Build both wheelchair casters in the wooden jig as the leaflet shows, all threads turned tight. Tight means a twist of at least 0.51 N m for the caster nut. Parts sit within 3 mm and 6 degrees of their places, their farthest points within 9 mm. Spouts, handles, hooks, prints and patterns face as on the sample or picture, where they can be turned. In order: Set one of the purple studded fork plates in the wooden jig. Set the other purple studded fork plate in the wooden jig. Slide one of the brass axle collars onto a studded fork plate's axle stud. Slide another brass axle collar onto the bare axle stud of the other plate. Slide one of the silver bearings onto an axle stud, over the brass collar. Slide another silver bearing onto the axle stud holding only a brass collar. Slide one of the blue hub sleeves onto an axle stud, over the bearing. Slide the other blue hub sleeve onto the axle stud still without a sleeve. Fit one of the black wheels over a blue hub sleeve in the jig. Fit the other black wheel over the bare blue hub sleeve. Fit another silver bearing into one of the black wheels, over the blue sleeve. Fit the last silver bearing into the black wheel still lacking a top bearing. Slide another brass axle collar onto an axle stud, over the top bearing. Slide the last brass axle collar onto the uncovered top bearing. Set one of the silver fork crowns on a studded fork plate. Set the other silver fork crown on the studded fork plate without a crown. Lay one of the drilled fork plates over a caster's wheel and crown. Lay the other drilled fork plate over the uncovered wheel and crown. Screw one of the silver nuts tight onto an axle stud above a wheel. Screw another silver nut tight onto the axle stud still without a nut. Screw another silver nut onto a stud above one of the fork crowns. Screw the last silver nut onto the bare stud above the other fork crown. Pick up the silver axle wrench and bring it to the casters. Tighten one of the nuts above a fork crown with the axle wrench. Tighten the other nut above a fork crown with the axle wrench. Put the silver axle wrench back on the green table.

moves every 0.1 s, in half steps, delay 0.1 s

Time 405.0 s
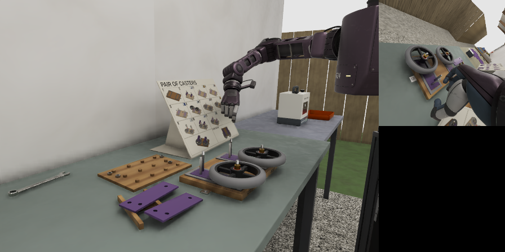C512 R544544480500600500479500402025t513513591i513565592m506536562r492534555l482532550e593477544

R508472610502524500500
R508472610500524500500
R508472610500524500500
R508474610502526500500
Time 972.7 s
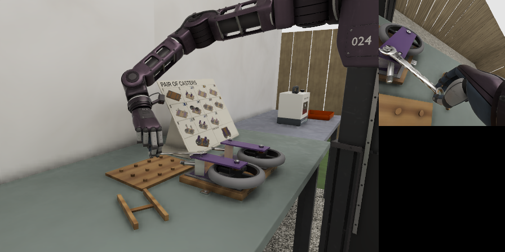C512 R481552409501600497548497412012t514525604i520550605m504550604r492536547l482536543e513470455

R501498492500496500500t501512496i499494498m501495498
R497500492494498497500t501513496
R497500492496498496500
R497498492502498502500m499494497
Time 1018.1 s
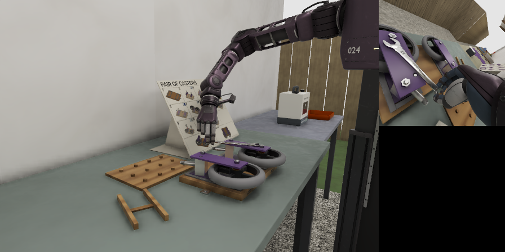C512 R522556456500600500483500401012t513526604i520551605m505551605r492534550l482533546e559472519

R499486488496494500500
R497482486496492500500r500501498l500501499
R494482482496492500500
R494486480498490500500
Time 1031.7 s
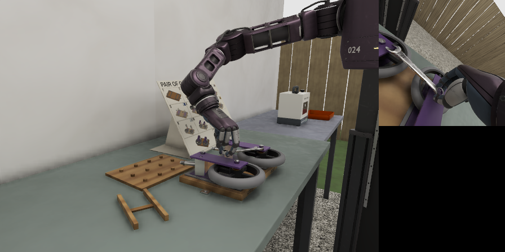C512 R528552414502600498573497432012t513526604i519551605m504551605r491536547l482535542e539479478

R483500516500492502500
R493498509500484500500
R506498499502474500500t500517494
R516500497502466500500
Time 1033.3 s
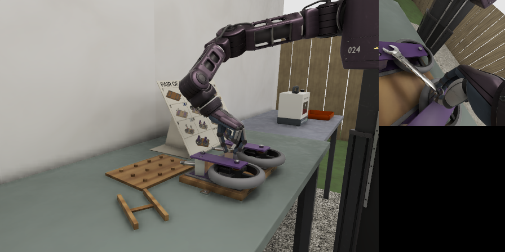C512 R533552419503600500598497481012t511526604i519551605m504551605r491536547l482535542e538476468

R482500506498506502500
R473500508500510500500
R467498509500514500500
R463498509500520500500
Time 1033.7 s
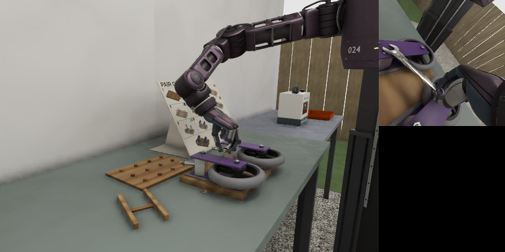C512 R528552420503600499597497477012t511526604i519551605m504551605r491536547l482535542e538477469

R461498512500524502500
R465498511500524502500
R473498512500520500500
R487500511500512500500
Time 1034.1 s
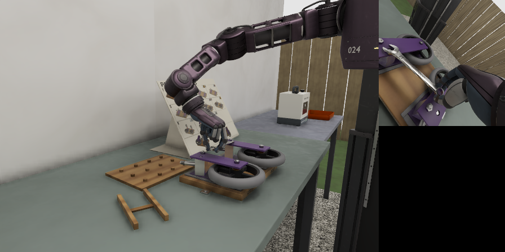C512 R520552422502600499592497462012t511526604i519551605m504551605r491536547l482535542e538478469

R499500510
R505498508
R507498507
Ri500492497m500492496
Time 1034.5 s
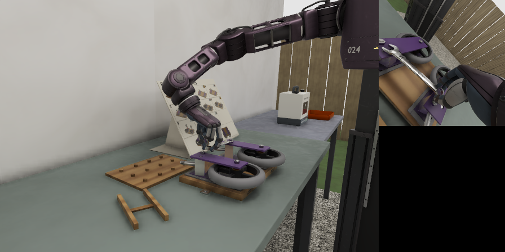C512 R518552425503600498590497457012t511526604i519551605m504551605r491536547l482535542e538479471

hold
hold
R498498500500504500500
R494498505500510500500
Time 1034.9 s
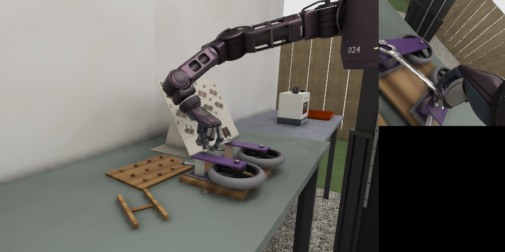C512 R519552425502600498590497457012t511526604i520551605m504551605r491536547l482535542e538478472

R489498507500514500500
R487498509500516500500t501511497i499495499m501494498
R489498509500516500500
R493500509500512500500e499494506
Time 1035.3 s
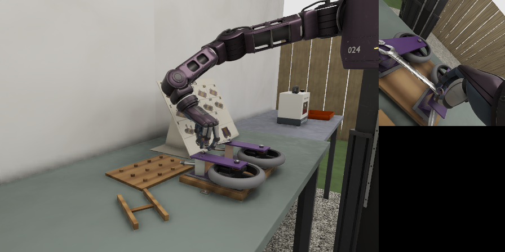C512 R516552427503600498586497449012t511526604i520551605m505551605r491536547l482535542e539479473

R499500506500506500500t502512497e498494504
R503498506
R505498506
R505498506t502513496i498494498m499493497
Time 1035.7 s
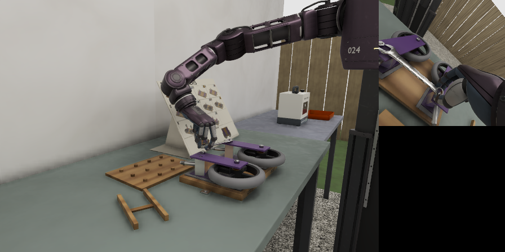C512 R515552428503600498583497444013t512525604i520551605m506552605r491536547l482535542e539478475

R507498505
R507498505t502514496
R505498506i499493497
R504498504t502514495
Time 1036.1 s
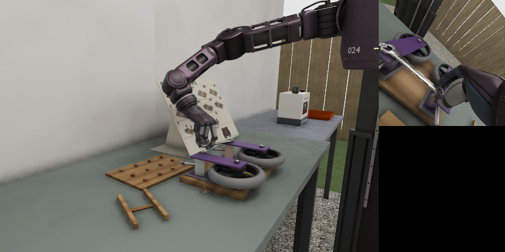C512 R516552430503600498583497444013t512526604i519551605m505551605r491536547l482535542e539478477

R504498502t502515495m499492496
hold
hold
R504498502t502516495i499492498
R504498504
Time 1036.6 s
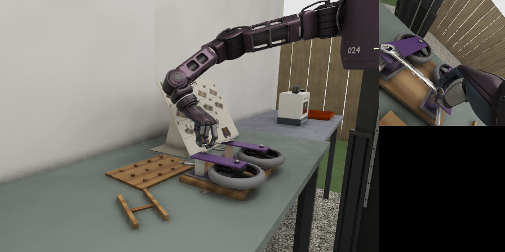C512 R516552430503600498583497444012t512526604i520551605m504551605r491536547l482535542e539478477

R505498506
R503498506500502500500i498492497
R495498510500510500500
R485500515500518500500
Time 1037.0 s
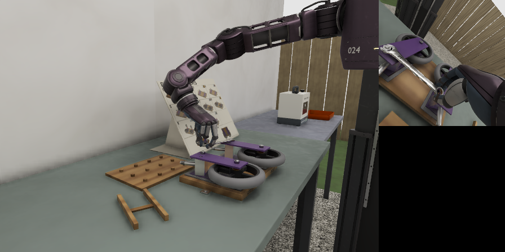C512 R516552432503600498583497444012t512526604i520551605m504551605r491536547l482535542e539477479

R478500524500526500500
R476500528500530500500
R477498530500532500500t502517494
R479498530500532500500
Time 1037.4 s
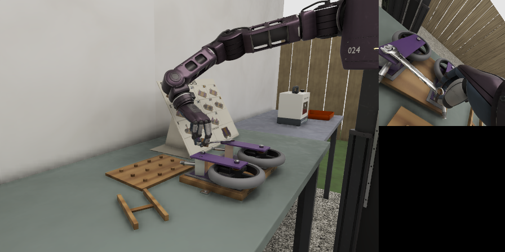C512 R511552437503600497570496429012t512526604i520551605m504551605r491536547l482535542e540478484

R481498532500530500500
R483498534500530500500
R485498533500530500500e509492531
R489498529500526500500
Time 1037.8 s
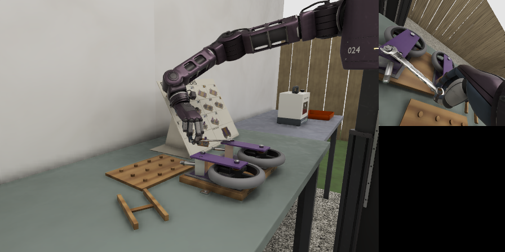C512 R507552443502600497555496417012t512526604i520551605m504551605r491536547l482535542e542478489

R494498519502516502500
hold
hold
R502498500500500500500
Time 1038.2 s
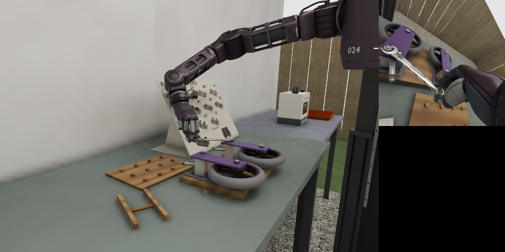C512 R505552447501600497544497410012t512526604i520551605m504551605r491536547l482535542e543477493

R502498500
hold
R502500504500504500500
R497500514500512500500
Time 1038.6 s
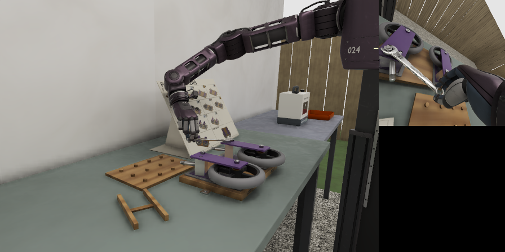C512 R505552447502600497544497410012t512526604i520551605m504551605r491536547l482535542e543477493

R494498525500520500500
R495498531500526500500
R495498533500528500500
R497498532500526500500
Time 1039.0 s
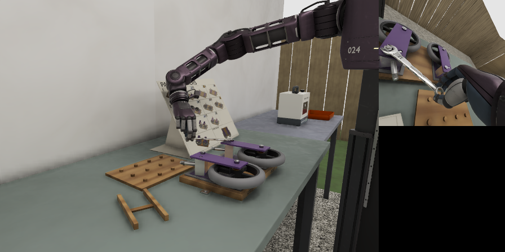C512 R503552452501600497532497405012t512526604i520551605m504551605r491536547l482535542e545476497

R498498524500520500500
R501498512
hold
hold
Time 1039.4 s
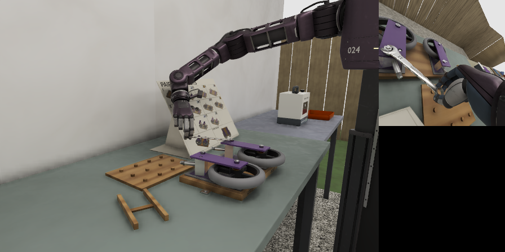C512 R502552457501600497519497402012t512526604i520551605m504551605r491536547l482535542e547476502

R504498496
R504498496500498502500
R503498494500496502500
R503498494500496500500i499491497
R501498492502496500500
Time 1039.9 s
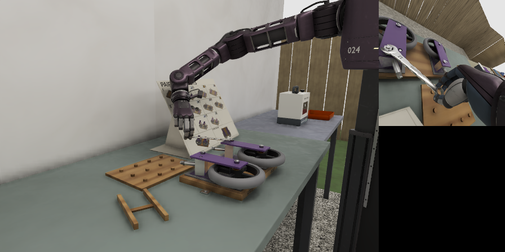C512 R503552456500600497520497402012t512526604i520551605m504551605r491536547l482535542e547476502

R499498494504496502500
R497498494500498500500
R498498496494498499500
R496498496
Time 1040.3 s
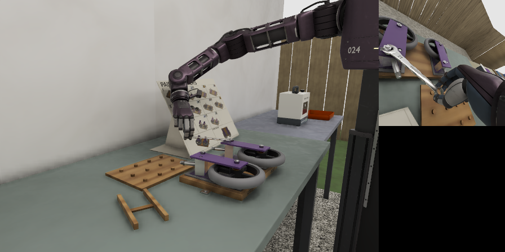C512 R502552455501600498522498403012t512526604i520551605m504551605r491536547l482535542e546476501

R495498494500498500500
R497500494504498502500
hold
R504498500
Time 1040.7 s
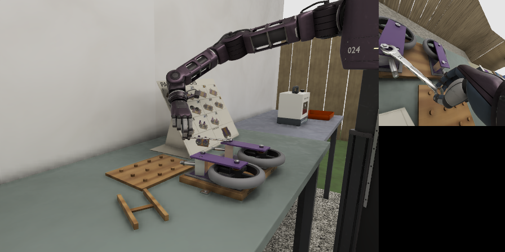C512 R501552454501600497524496403012t512526604i520551605m504551605r491536547l482535542e546477499

hold
hold
R500498498500502500500i498490496m501492497
R498498496
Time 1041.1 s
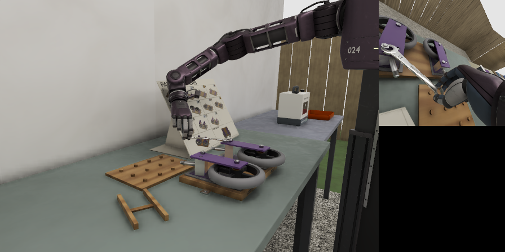C512 R501552454501600497524497403012t513526604i520551605m504551605r491536547l482535542e546477499

R495498494
R495498492500498500500
R495500490
R495500488500496500500
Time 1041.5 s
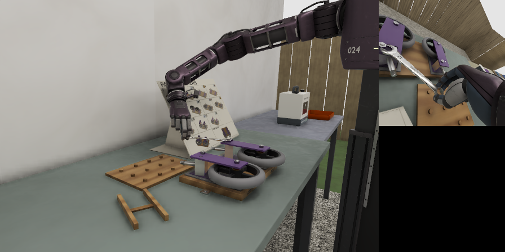C512 R500552454501600497523497403012t512526604i520551605m506551605r491536547l482535542e545477498

R498498478500488500500
R505498465500478500500
R512498457500472500500
R516498452500468502500
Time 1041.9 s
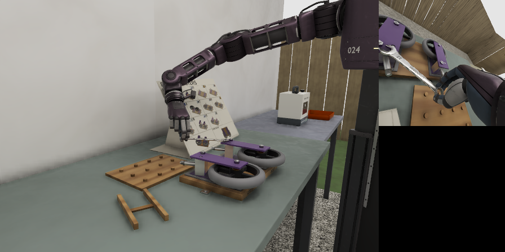C512 R499552449501600497531497405012t512526604i520550605m506551605r491536547l482535542e543479492

R520498452500466502500
R524498452500466500500
R528498453500466500500
R530498455500466500500
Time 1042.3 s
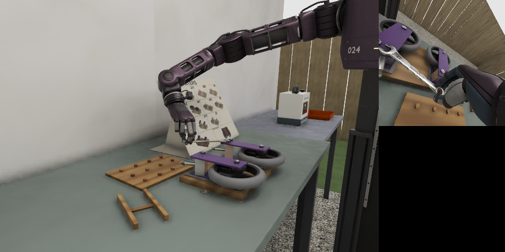C512 R503552440502600497553497415012t512526604i520550605m506551605r491536547l482535542e541480484

R532498459500466500500
R535498461500466500500
R537498461500466500500
R539498462500466500500t503517494i498491497e495492470
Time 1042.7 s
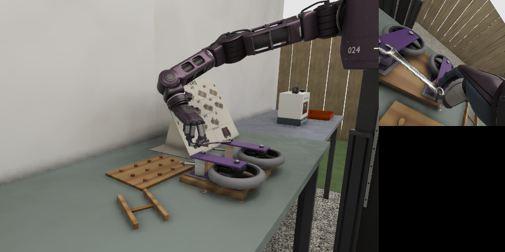C512 R509552431502600497572497431012t512526604i520550605m506551605r491536547l482535542e540481477

R541498466500466500500
R543498468500466500500
R546498472500466500500
R546498474500468500500
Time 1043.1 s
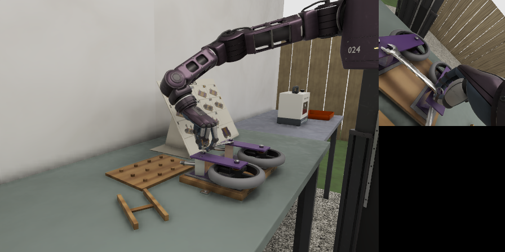C512 R518552423503600498588497453012t513526604i520551605m506551605r491536547l482535542e539480470

R544498478500470500500e496488482
R539498484500474500500e494482482
R526498496500484500500e495484492
R514498505500492500500e496492500
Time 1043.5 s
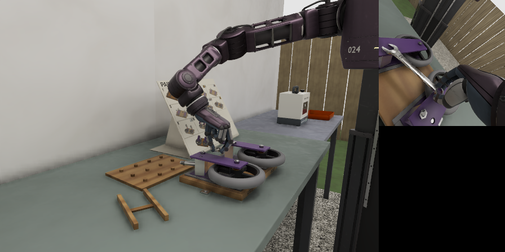C512 R525552420503600499595497470012t513526604i520551605m506551605r491536547l482535542e538478468

R507500509e499494506
R505498510
hold
hold
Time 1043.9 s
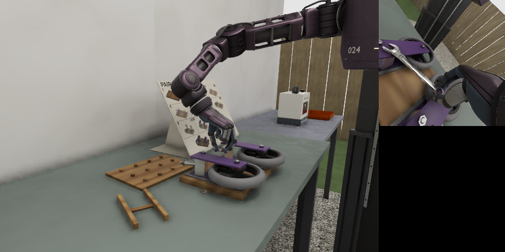C512 R527552421503600499596497474012t513526604i520551605m506551605r491536547l482535542e538476469

hold
R504500498502496500500
R506500499502494500500
R508500499502492500500
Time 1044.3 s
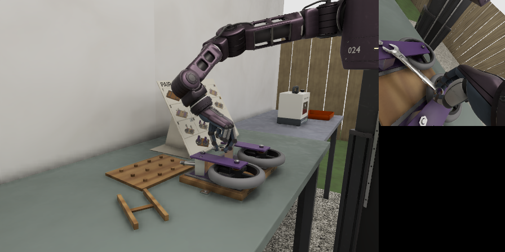C512 R527552421503600499597497474012t513526604i520551605m506551605r491536547l482535542e538476469

R508498501500494500500
R507498505
R505498508
R503498508
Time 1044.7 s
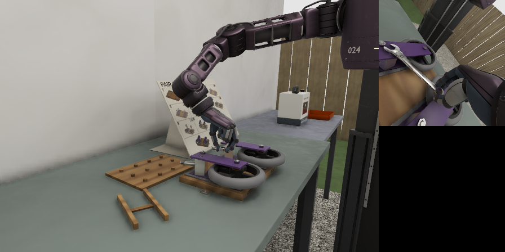C512 R528552422503600499598497478012t513526604i520551605m506551605r491536547l482535542e538476469

R503498506
R503498506
R503498506
hold
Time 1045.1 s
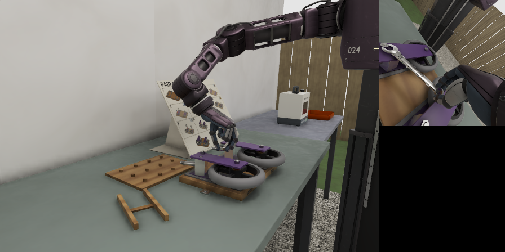C512 R528552424503600499598497478012t513526604i520551605m506551605r491536547l482535542e538475470

hold
hold
R504500502
R504500504
R503500506
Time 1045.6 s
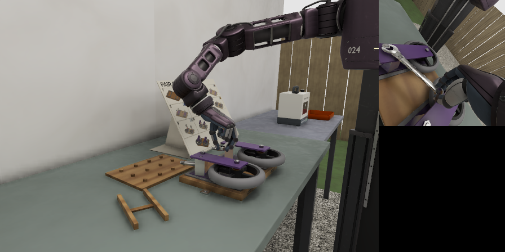C512 R528552424503600499598497478012t513526604i520551605m506551605r491536547l482535542e538475471

R501498506
R491498509500508500500
R481498510500518500500
R473500514500526500500
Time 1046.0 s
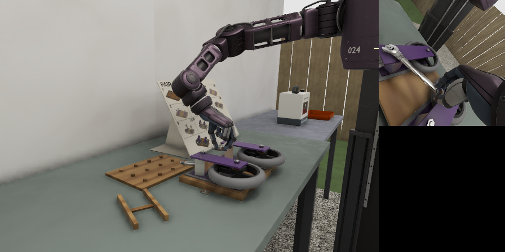C512 R526552426503600499597497475012t513526604i520551605m506551605r491536547l482535542e538476472

R469500517502530500500
R466498521502532502500
R468498523500532502500
R470498525500532500500e502496518
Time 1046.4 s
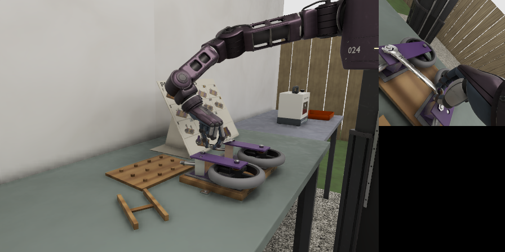C512 R519552429503600499589497455012t513526604i520551605m506551605r491536547l482535542e538477475

R470500525500532500500
R472500525500530502500
R478498524500526502500
R487498515500516500500
